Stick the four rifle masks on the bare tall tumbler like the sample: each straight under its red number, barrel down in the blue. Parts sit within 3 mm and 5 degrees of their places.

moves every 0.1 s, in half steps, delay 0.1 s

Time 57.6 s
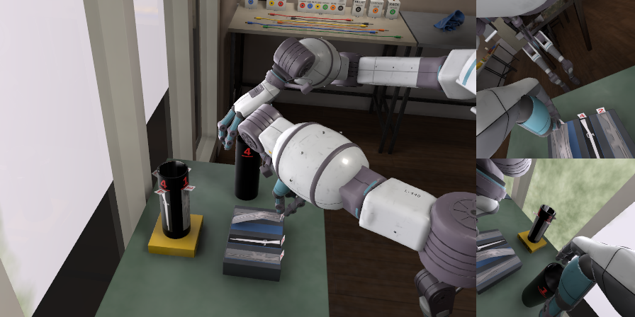C535 R511665505500600500404500473112t522492653i530624655m506624654e598653600 L532684456481598506403481487000t520449653i526434655m509444579e589624372

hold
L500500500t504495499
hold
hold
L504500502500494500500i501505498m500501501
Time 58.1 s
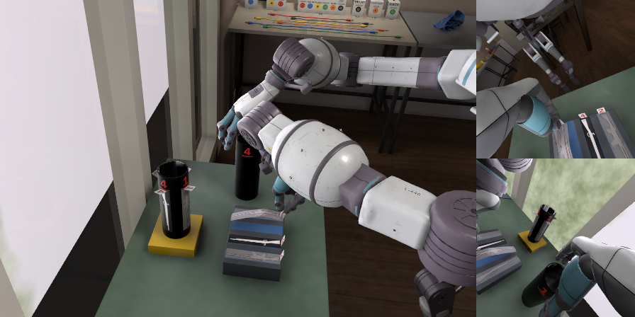C535 R511665505500600500404500473112t522492653i530624655m506624654e598653600 L532683456481598507403482487000t520450653i525434655m509444578e589624372

R500500500501498497500 L508496505499482498500t504495499m500501502
R500500500501494497500 L513492509501466497500t504496499m500501503
R500500500500486500500 L518490513502452496500e511502472
R500500500500472500500 L524486515501440494500m500500502e516500461
R500500500500460500500 L526482519503432493500t504495498e516502459
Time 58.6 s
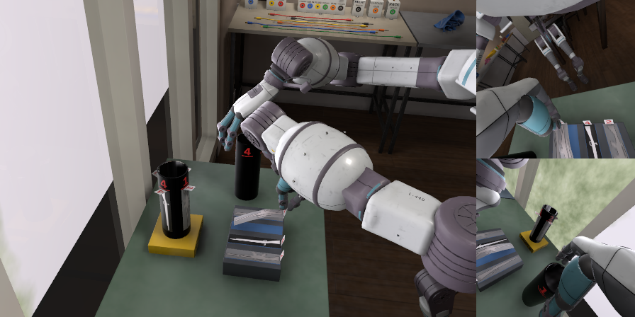C535 R511666505501600500405501469112t522492653i530624655m506624654e598653601 L534682458481598502408483466000t520450653i525434655m509445581e590625369

R500500500499448498500 L524482523505428492500t504494498i501507498m500500499e520506454
R501500502497440499500 L520484520506426491500t504493498e523502450
R501500502497434499500 L516484521509426492500t504492498i501508498m500500498e524498449
R501502502497434499500 L514484522510426494500t504491498i501509497m500499498e528496447
R500500500499434498500 L510482522512426492500e527490449
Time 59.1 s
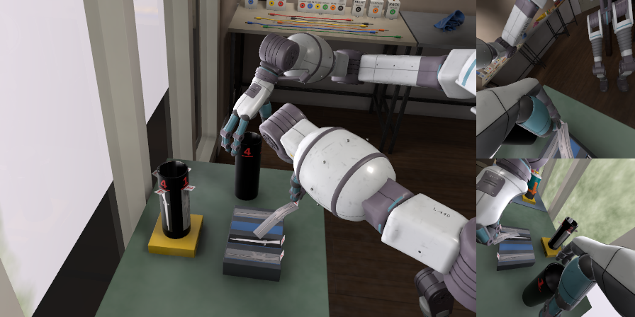C535 R511665505500600501430501428112t522492653i530624655m506624654e600651603 L540678463489599495446490416000t520450653i525434655m509445580e595624358

R500500500499436498500 L508484523515426493500
R500500500499442498500 L503486524516426495500
R500502500499452498500 L503486524518428498500
R500500500499468498500 L500486522519432500500e526474459
R500500500502480499500 L498488523520434501500
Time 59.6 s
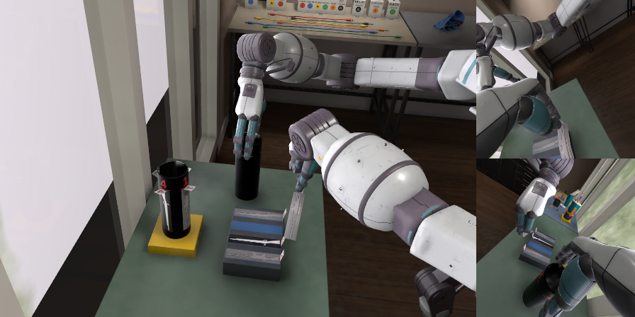C535 R511666505500600500477500403112t522492653i530624655m506624654e594654597 L542674470496600501509502400000t520450653i525434655m509444579e602621346

R501500502502490499500 L496490524521436503500e519506474
L496492524523438507500e518564479
L495496522525438510500e516596488
R499500498 L493498523526440514500e512598500
L493498523526442519500
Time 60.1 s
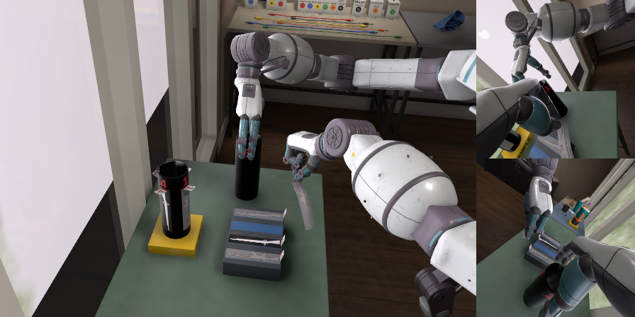C535 R511666505500600500486500401112t522492653i530624655m506624654e592654595 L541671476488598516561520423000t520450653i525434655m509444579e606627341

L496500524527444523500
L497504521527446528500
L499508520529450534500e517634546
L500510519528452539500e522636557
L504512517525456543500e528634565
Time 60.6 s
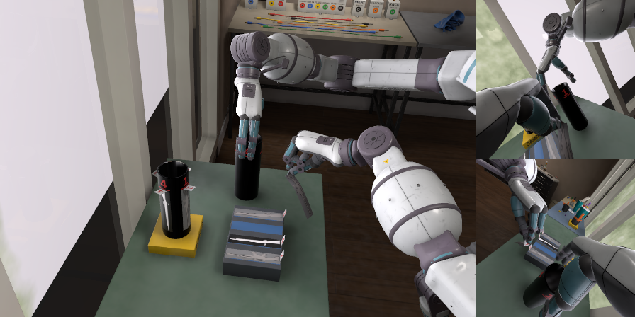C535 R511665505501600500486500401112t522492653i530624655m506624654e592654594 L538671482459587527582548468000t520450653i525434655m509444579e609657347

L505514516523458547500e534628568
L507518515522462550500e539618568
L509520513519466552500e542604566
L509522511516470554500e539588561
L511520510513474553500t505491497i501508497e531570556
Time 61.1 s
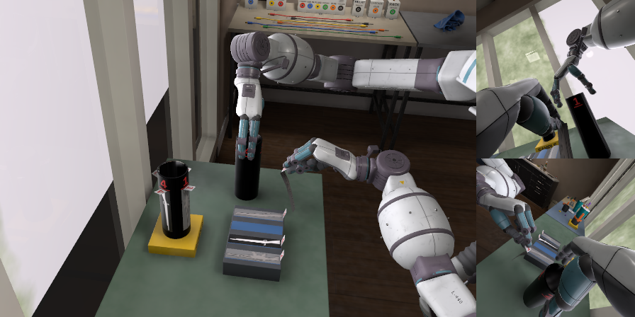C535 R511665505501600500486500401112t522492653i530624655m506624654e592654594 L538674485421557521560580507000t520450653i525434655m509444579e618687363

L511520510511478547500e522552550
L507514507508484535500
L503510505505490523500
hold
L500500500500498504500t505493498
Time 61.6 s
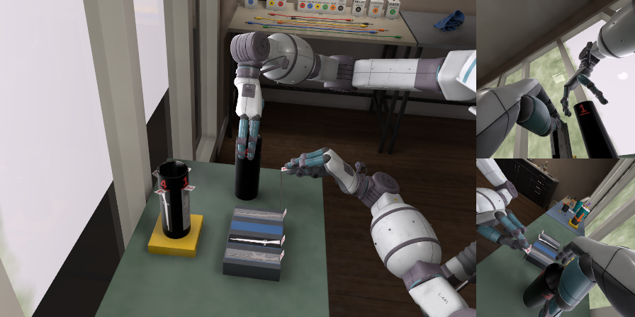C535 R511665505501600500486500401112t522492653i530624655m506624654e592654594 L539676487404524510526594522000t521449653i525434655m509444579e623699374

Lt504496499i501505499
Lt503497499i500503499m500501502
Lm500501503
Li500504499m500501503
Lm500501503
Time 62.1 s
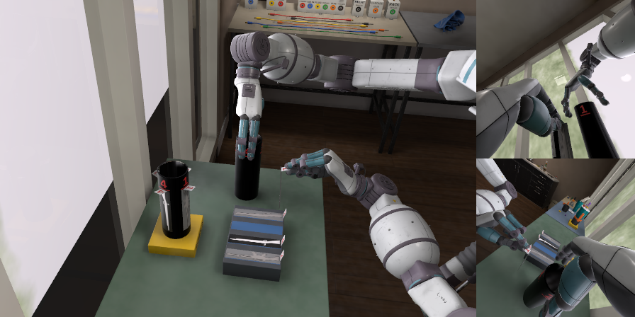C535 R511665505501600500486500401112t522492653i530624655m506624654e592654594 L539676487403522510524594523000t521450653i525434655m509445581e623699374

hold
hold
L497500507499500503500
L495500515500500504500
L491498527500500507500
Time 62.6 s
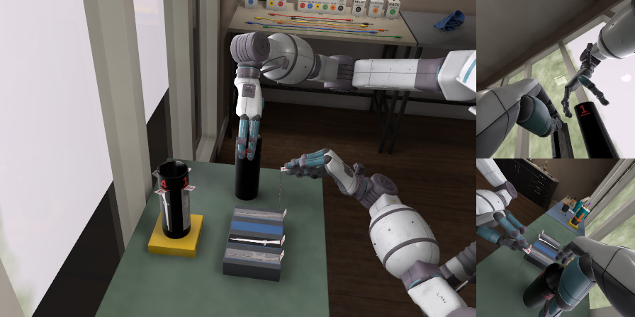C535 R511665505501600500486500401112t522492653i530624655m506624654e592654594 L539676487403522510523595522000t521451653i525434655m509446583e623699375

L489496538500500512500e483500540
L484494549501500516500e477496550
L480494551501498516500e476496556
L476494544501498513500e480494551
L477496534501500509500e484494539
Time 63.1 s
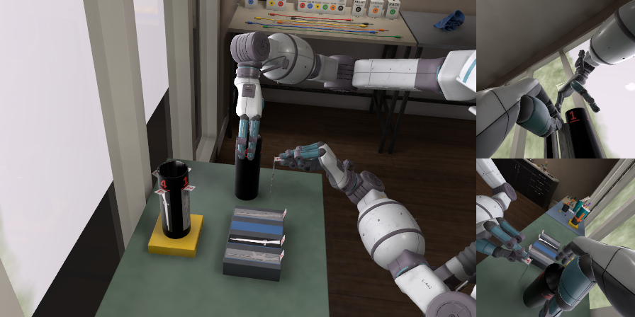C535 R511665505500600500486500401112t522492653i530624655m506624654e592654594 L535675497401511509513596523000t521451653i525434655m509446583e618699385

L477498520500500504500e488494522
L479500508499500503500
L485500502
L491500501
hold
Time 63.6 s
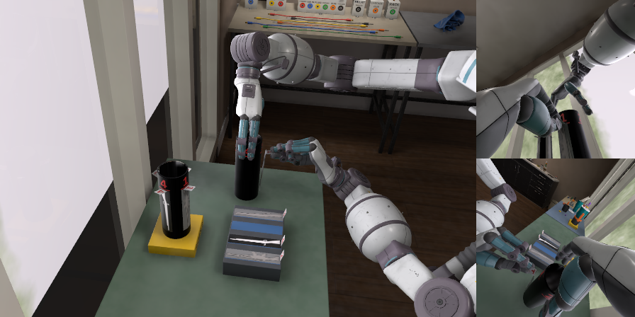C535 R511665505501600500486500401112t522492653i530624655m506624654e592654594 L530674502401506508508597523000t521451653i525434655m509446583e615698392

hold
L500500500
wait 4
L498498501
L496498500
L494496502501502497500
L492498503
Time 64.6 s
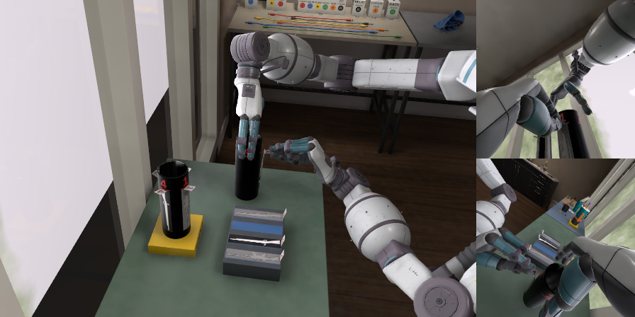C535 R511665505501600500486500401112t522492653i530624655m506624654e592654594 L529674502401506509508597523000t521451653i525434655m509446583e615698392

L491498501
L493500500
L494500502499500498500
L496500500
L496498500501500497500
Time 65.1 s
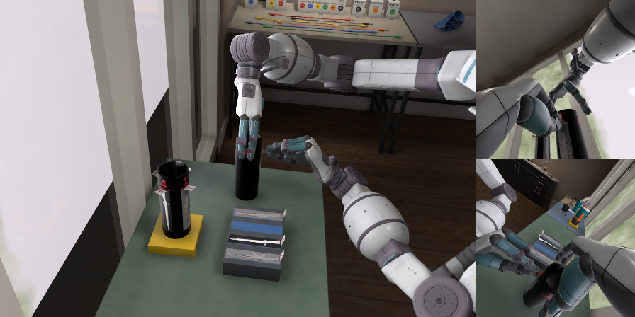C535 R511665505501600500486500401112t522492653i530624655m506624654e592654594 L527673503401508509510597523000t521451653i525434655m509446583e615697392

L496498500501500497500
hold
L498500501499500498500
L498500501
hold
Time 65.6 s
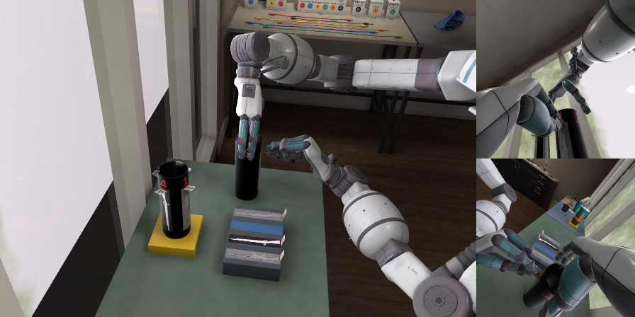C535 R511665505501600500486500401112t522492653i530624655m506624654e592654594 L526673503401509509511597523000t521451653i525434655m509446583e615697392

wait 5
Rt500505500i500497500m500496500 Lt501498499i500502499
R500498500t500506500i500495500m500495500 Lt500499500i500501500
Rt500506500m500495500 Lt500501500i500499500
Rt500506500i500496500m500495500 Li500499500
Rt500506500i500496500m500495500 Lt500501500
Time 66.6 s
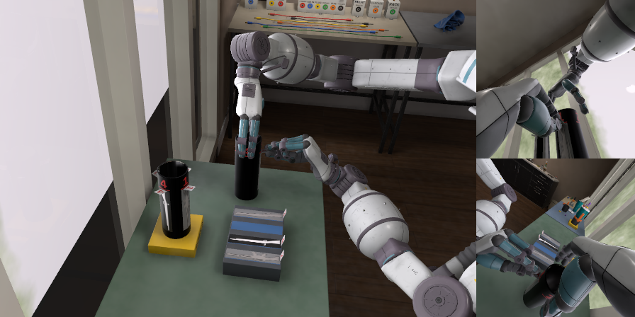C535 R511665505501600500486500401101t522497653i530619655m506620654e592654594 L526673503401510509512597523000t521451653i525433656m509446583e615697392

Rt500506500i500496500m500495500 Lt500501500i499496500
Rt500506500i500496500m500495500 Lt501505500i499492500
Rt500506500i500496500m500495500 Lt501509500i498485500m500500505
Rt500505500i500496500m500495500 L502500499t501512499i499487497m500500507
Rt500505500i500496500m500495500 L508500497t500509500i499489499m500500507
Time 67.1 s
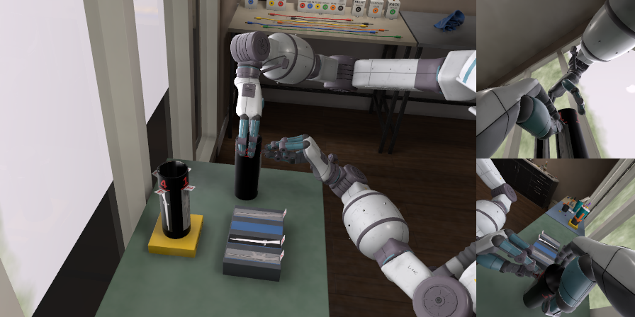C535 R511665505501600500486500401086t522506653i530613655m506612654e592654594 L526673503401510509512597523000t521457653i524429655m509446584e615697392

Rt500505500i500496500m500495500 L515500498t500504500i499495500m500501504
Rt500505500i500496500m500495500 L522500498m500500503e505502492
Rt500504500i500496500m500495500 L530498495500502496500e506502484
Rt500504500i500496500m500495500 L534498490499504491500e510504475
Rt499499500i500496500m500495500 L530496483496508479500e512500459
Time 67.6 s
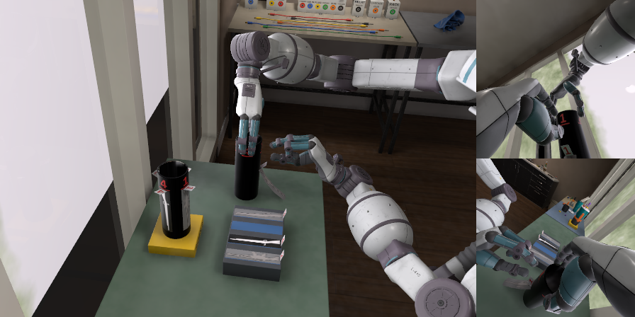C535 R511665505501600500486500401073t522513653i530607655m506605654e592654594 L530673502401511510513597523012t521465653i523419654m509446592e616698390

Ri500496500m499500500 L520492475491514468500e507488441
Ri500495500m500501500 L507486467488522455500e499468420
Ri500495500 L499488461484528446500e502464413
R500500500500506500500t500502500i500499500m500499500 L497486459482532445500e512474419
R500502500500510500500t501506500i500499500m500498500 L501490461480534451500e515476426
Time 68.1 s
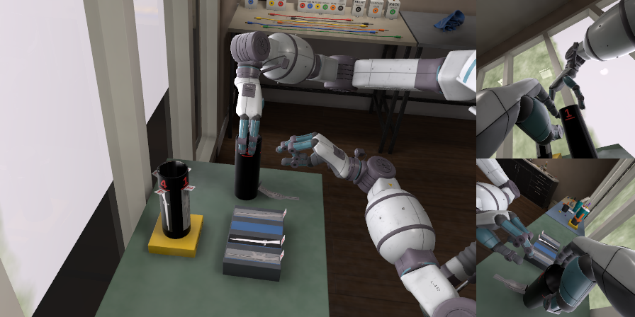C535 R511665505500600500486500401071t521511653i530602655m506604655e592654594 L535673496412543522546588511012t521465653i523419654m509446593e617693374

R500500500500518500500t501510500i500497500m500496500 L503490460479534456500e496442419
R498500501500530500500t501510500i500495500 L502490458479538459500e476398406
R498502501501540502500t500510499i500493499m500495499 L504494457477540460500e470368401
R500502500501548502500 L506496454475542464500
R499500498500554500500 L509496451472544468500
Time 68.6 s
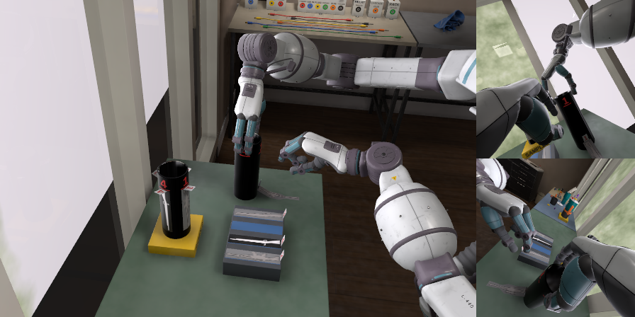C535 R511665505501600500466500406068t521514653i530602655m506603655e595653598 L537673486446577533574562476012t521465653i523419654m509446593e615675352

R500500500500556500500t501510500 L512500452474546471500
R499500498501554502500 L509500454475546476500
R498500501501554502500 L509502454475546480500
R498500501501554502500 L507502455478548483500
R498500501501552502500 L505504456477548486500
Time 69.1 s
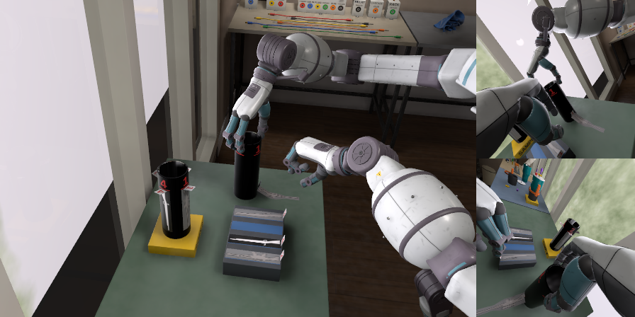C535 R511665505501600500425500433068t521513653i530601654m506602654e600651603 L542673475477593527567535434012t521465653i523419654m509446593e613639334

R499500498501552502500 L504504457479548490500
R499500498501554502500 L504506457479550492500e492448505
R499500498501554502500e482504483 L502508456478554495500e489472509
R497500499500554500500 L502510456479558497500e486496516
R497500499500554500500 L500512455480564499500e482512521
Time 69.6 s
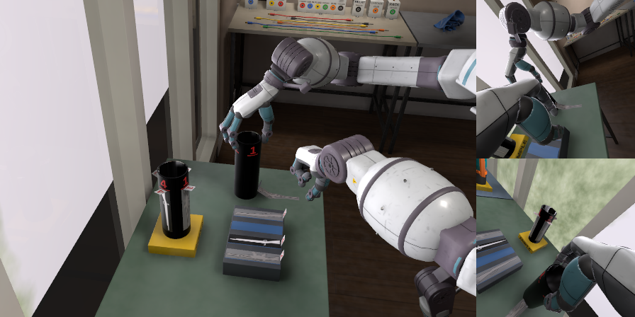C535 R511666505500600499403500476068t520513653i530601654m506602654e598652600 L545675463494599514532516406012t521465653i523419654m509446593e612620332

R497500499503548501500 L498516452479570501500e476520530
R498500501503536501500 L494516449480574506500e474518533
R500500500503522501500t503510500 L489516450483574506500e472508537
L486516452483574506500e469500541
R500500500500502500500 L481514453485574507500e469498544
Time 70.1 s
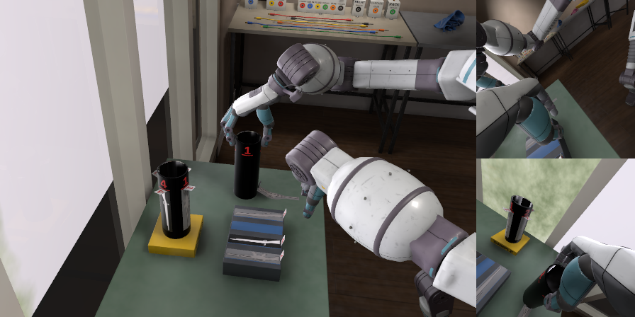C535 R510666505500600499401500513068t521513653i530601654m505602654e592655594 L545678450494600502471500404012t521465653i523419654m509446593e607624339

R500500500500500500500 L477516453487574509500e470498543
L473518453489574509500e472496542
Rt500510499 L467516452492576510500e474492541
L465514453492574510500e475492539
L467516459494568509500e479494535
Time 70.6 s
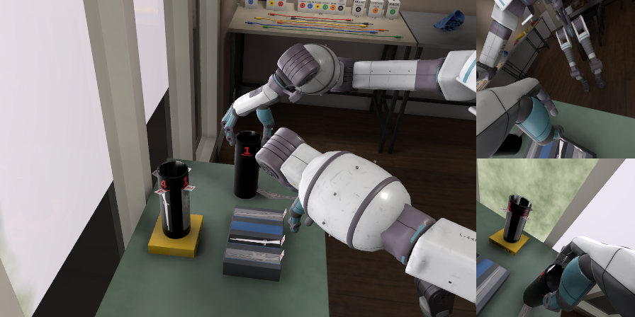C535 R510665505500600499401500514068t523513653i530601654m505602654e592655594 L540681438486599502418489444012t521465653i523419654m509446593e601623348

L471514466495558508500e484494527
L477510475496542505500e490494518
L485506484495524503500
L492504491495510503500
hold
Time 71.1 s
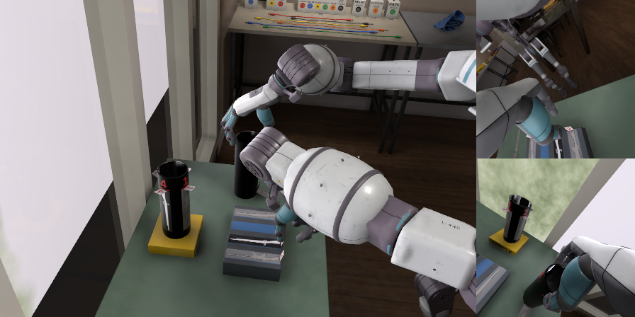C535 R510665505500600500401500514068t522513653i530601654m505602654e592655594 L533683431482598508402483485012t521465653i523419654m509446593e597622354

Rt499510500
hold
hold
hold
hold
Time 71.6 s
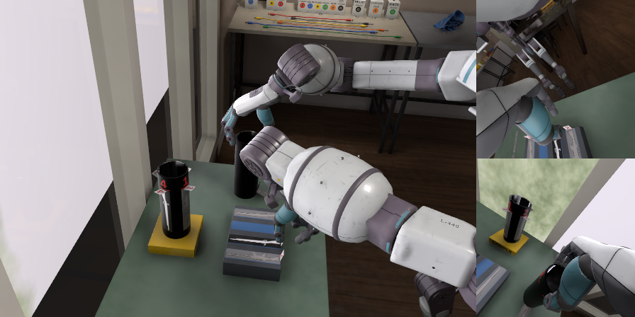C535 R510665505500600499401500514068t521513653i530601654m505602654e592655594 L533684430481598506403482487012t521465653i523419654m509446593e597622354

Rt500506500i500496500m501498500
R500502500t500501500i500499500m500499500
Rt500499500i500501500m500501500
hold
Rt500499500i500501500m500501500
Rt500499500i500501500m500501500
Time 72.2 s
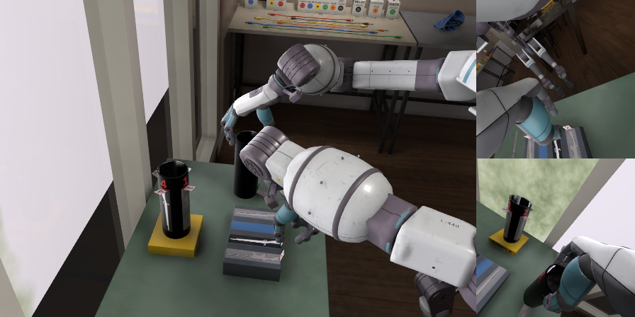C535 R510665505500600499401500514070t521512653i530602654m505603654e592655594 L533684430481598506403482487012t521465653i523419654m509446593e597622354

Rt500496500i500504500m500504500
Rt500493500i500508500m500508500
Ri500508500m500510500
Rm500506500
Rm500501500
